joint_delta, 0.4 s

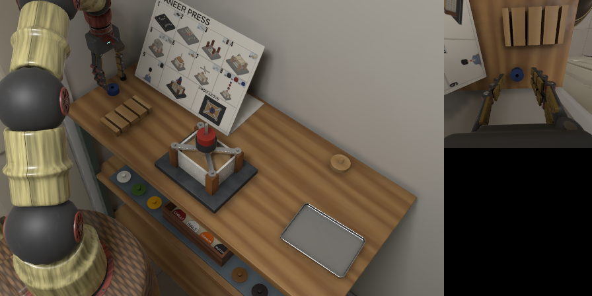R joints -46 39 27 64 0 51 -46, 527 508 77, -1 -1 -100, -100 -3 1, 63. Torso joints 289. Base. Camera -50 -472 1081, 47 41 -78, 68 -73 3

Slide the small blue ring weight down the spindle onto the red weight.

R495518497485503494504500 B500500500
